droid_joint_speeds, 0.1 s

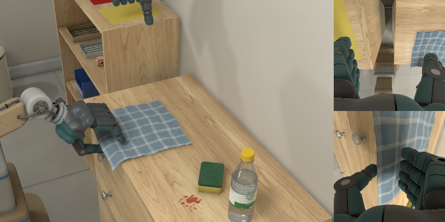R joints -23 27 126 19 -55 11, 425 -359 11, 71 1 -70, 70 -1 71, 48, tips 0 -38 180, 43 35 183, 14 35 183, -14 35 183, -43 35 183. L joints 92 -6 23 17 -107 120, 655 -68 288, 0 0 -100, 0 -100 0, 156, tips 0 97 180, 43 -93 183, 14 -93 183, -14 -93 183, -43 -93 183. Torso joints 585. Camera 91 -1513 940, 35 74 -57, 91 -42 0

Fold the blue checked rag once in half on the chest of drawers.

[0.00, 0.06, 0.11, 0.00, -0.09, 0.09, 0.75, 0.000, 0.012, 0.000, 0.000, -0.010, 0.000, 0.000, -0.010, 0.000, 0.000, -0.010, 0.000, 0.000, -0.010, 0.000, 0.02, 0.00, -0.05, 0.01, 0.02, -0.01, 0.00, 0.000, 0.000, 0.000, 0.000, 0.000, 0.000, 0.000, 0.000, 0.000, 0.000, 0.000, 0.000, 0.000, 0.000, 0.000, 0.000]
